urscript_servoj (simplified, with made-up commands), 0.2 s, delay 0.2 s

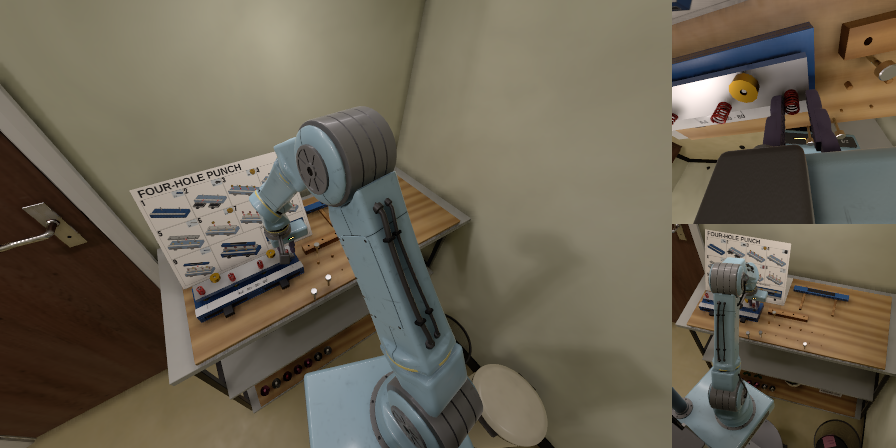R joints -26 30 4 108 -15 48 -1, 481 231 85, 0 0 -100, 34 -94 0, 22. Torso joints 472. Head -12 45. Camera 20 168 642, 69 -14 -71, -20 -98 0
servoj([-0.4487, 0.5289, 0.0706, 1.8930, -0.2678, 0.8414, -0.0181])
rq_move(176)
set_torso([0.472])
set_head([-0.2035, 0.7855])

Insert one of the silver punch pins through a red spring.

servoj([-0.4510, 0.5187, 0.0716, 1.8895, -0.2711, 0.8571, -0.0203])
set_head([-0.2023, 0.7859])
